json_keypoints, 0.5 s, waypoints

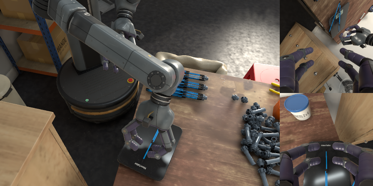R 871 -167 77, 30 -47 -83, -85 -53 0, 32, tips 22 -25 156, 22 26 156, -22 26 156, -22 -26 156. L 570 -98 166, 64 -56 -53, 72 18 67, 79, tips 22 50 176, 22 -49 176, -22 -49 176, -22 49 176. Camera 1120 -342 760, -53 33 -78, 52 85 1
{"right": {"points": [835.4, -110.5, 176.7, 892.9, -153.2, 77.0, 849.0, -180.8, 77.0], "thumb": [22.1, -25.4, 155.8], "index": [22.1, 25.6, 155.7], "middle": [-22.1, 25.6, 155.7], "ring": [-22.1, -25.6, 155.7]}, "left": {"points": [493.7, -30.8, 230.3, 605.9, -88.4, 199.3, 534.2, -106.7, 133.0], "thumb": [22.1, 49.5, 176.1], "index": [22.1, -49.0, 175.7], "middle": [-22.1, -49.0, 175.6], "ring": [-22.1, 49.0, 175.6]}}

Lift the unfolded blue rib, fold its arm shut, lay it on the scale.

{"right": {"points": [834.6, -108.2, 136.8, 887.6, -153.6, 37.1, 853.0, -175.0, 36.8], "thumb": [22.1, -21.8, 155.7], "index": [22.1, 19.5, 155.8], "middle": [-22.1, 19.5, 155.8], "ring": [-22.1, -19.5, 155.8]}, "left": {"points": [494.3, -31.0, 231.0, 606.7, -88.6, 200.2, 534.6, -106.9, 133.5], "thumb": [22.1, 49.8, 175.7], "index": [22.1, -49.3, 175.7], "middle": [-22.1, -49.3, 175.7], "ring": [-22.1, 49.1, 175.7]}}
